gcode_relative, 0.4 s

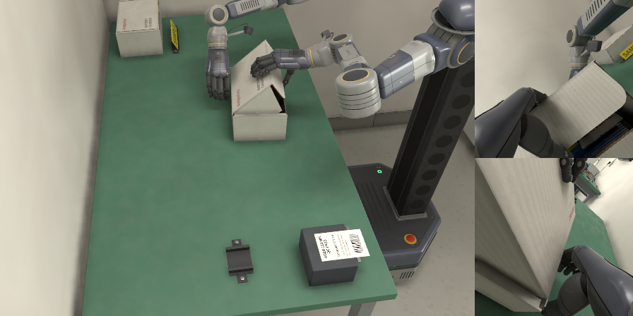R 619 -105 53, 0 0 -100, 8 100 0, 60, tips 15 9 124, 21 84 126, 4 85 125, -12 85 122, -27 87 109. L 486 -6 163, 49 -12 -86, -84 20 -50, 90, tips 16 4 125, 21 -98 127, 4 -102 125, -13 -97 121, -28 -98 105. Base. Camera 719 1129 1019, -8 -69 -72, -99 13 -1

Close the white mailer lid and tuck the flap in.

T1 G91 G1 X0.3 Y0.1 Z-0.3 A0.0 B0.0 C0.0 S60.1
T2 G91 G1 X17.3 Y-2.9 Z-14.3 A3.2 B13.2 C0.4 S95.6
T2 M100 (thumb) -0.3 5.0 -0.4
T2 M100 (index) 0.4 -1.6 0.0
T2 M100 (middle) 0.0 -3.7 -0.8
T2 M100 (ring) 0.0 -5.3 0.0
T2 M100 (little) -0.1 -2.5 -1.9
